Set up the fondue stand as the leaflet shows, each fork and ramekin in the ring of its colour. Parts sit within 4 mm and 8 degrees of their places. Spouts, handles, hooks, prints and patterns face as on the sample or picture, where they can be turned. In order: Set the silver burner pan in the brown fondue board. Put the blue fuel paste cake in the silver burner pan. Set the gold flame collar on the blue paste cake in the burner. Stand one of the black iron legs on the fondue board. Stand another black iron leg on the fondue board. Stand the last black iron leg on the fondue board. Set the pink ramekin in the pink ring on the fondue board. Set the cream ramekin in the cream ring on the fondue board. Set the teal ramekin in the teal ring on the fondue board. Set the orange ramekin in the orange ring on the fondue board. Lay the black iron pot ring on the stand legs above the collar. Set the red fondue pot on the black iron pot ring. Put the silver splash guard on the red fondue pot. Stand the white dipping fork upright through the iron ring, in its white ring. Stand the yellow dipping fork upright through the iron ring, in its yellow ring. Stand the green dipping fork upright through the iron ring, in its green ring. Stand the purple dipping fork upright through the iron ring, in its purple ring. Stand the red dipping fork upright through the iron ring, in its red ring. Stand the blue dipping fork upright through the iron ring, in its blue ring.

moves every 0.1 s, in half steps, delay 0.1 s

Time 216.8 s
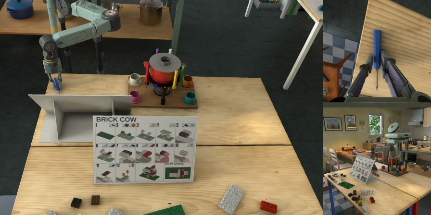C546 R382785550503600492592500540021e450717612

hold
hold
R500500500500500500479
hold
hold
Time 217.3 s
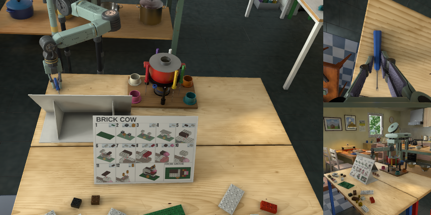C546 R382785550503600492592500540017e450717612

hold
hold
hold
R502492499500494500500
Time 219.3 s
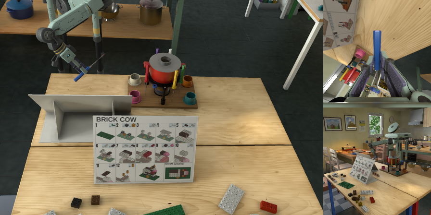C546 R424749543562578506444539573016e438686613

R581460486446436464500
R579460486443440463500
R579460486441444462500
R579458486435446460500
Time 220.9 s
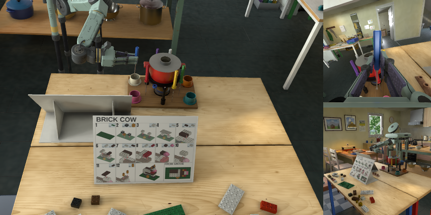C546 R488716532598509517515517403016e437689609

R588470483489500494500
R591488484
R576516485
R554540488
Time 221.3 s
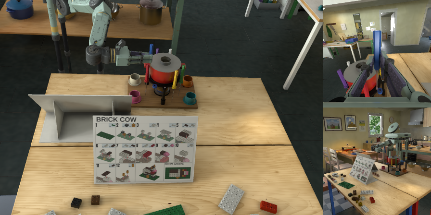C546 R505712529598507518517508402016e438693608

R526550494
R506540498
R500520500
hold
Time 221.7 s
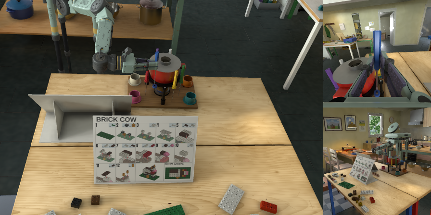C546 R510720528598506517516508402016e439699606

hold
hold
R500504500499500498500
R503506501498498496500
R503510501
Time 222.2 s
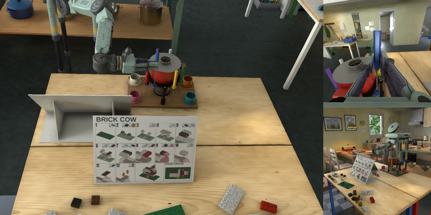C546 R510720528598506517516508402016e440700606

R501510502
R498512501
R501518502
R501524502
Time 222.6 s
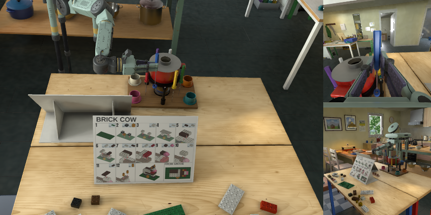C546 R510722529598505518517507402016e440701606

R501530502
R500536504
R500544504
R500548504
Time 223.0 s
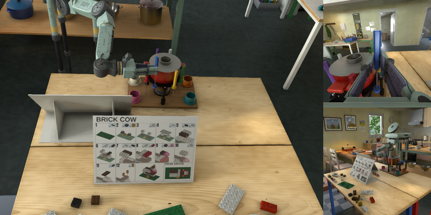C546 R510728529598505518517508402016e441704606

R502550504
R502550504
R502548504
R500542504496500502500
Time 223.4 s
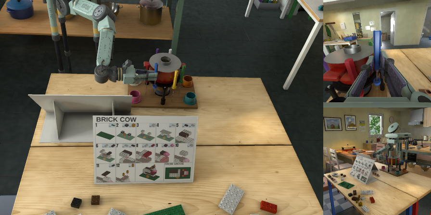C546 R511739530598505518517508402016e442709605

R500536506492500501500
R500530506490500502500
R500524504490500502500
R499518503
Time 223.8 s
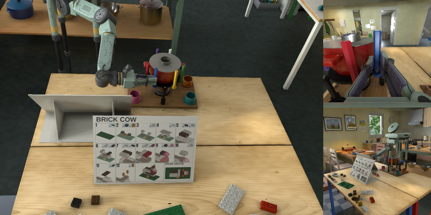C546 R511747531598507517517502402016e443713606

R501512502496500500500
R500506500
R500502500
hold
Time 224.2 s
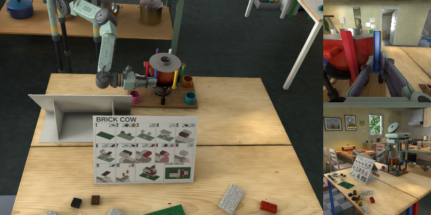C546 R511749532598507517517499401016e444714606

hold
R500500500500500500510
R500500500500500500505
hold
hold
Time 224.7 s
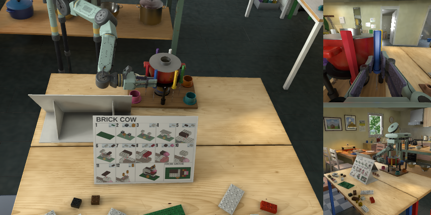C546 R511749532598507517517499401021e444714606

R493500499
R481500497
R470498495
R463496494
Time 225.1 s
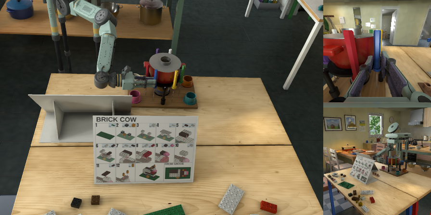C546 R508749531598507517517499401021e443713605

R458496492
R455496491
R465498493
R482498499
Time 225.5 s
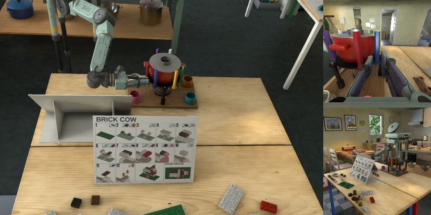C546 R499749530598507517517499401021e442712604

hold
hold
hold
hold
R490482496500500500540
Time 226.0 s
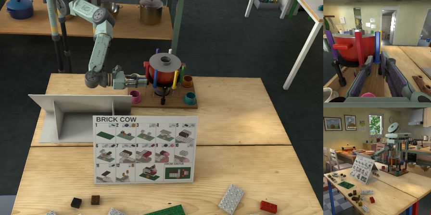C546 R498748530598507517517499401021e441712604

R478462494500500500540
R469446493500500500540
R468444496500500500540
R470444495500500500540
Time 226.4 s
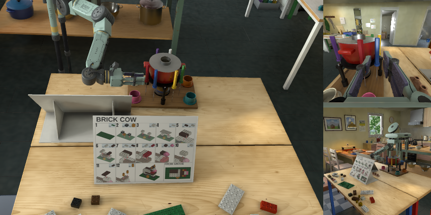C546 R494740529598507517517499401040e439706604

R469444493500500500540
R469444493500500500540
R470444495500500500540
R472452496500500500540
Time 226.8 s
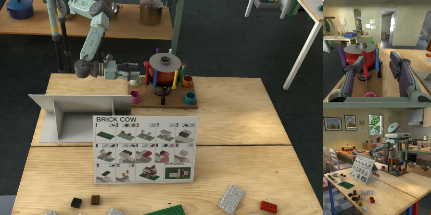C546 R488730528598508517517499401071e438701604

R480464498500500500540
R488480496
hold
hold
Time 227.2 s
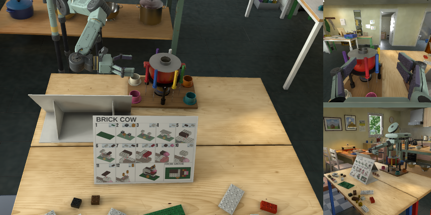C546 R484722527598508516517500401106e436697604

hold
hold
hold
hold
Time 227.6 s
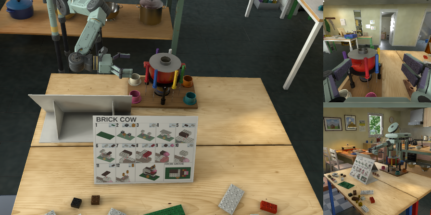C546 R484722527598508517517499401120e435697604

hold
hold
hold
hold
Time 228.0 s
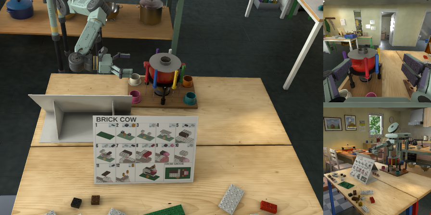C546 R484722527598508517517499401120e435697604

hold
hold
hold
hold
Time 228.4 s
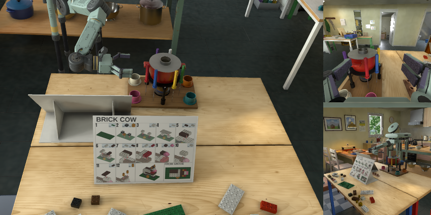C546 R484722527598508517517499401120e435697604

done
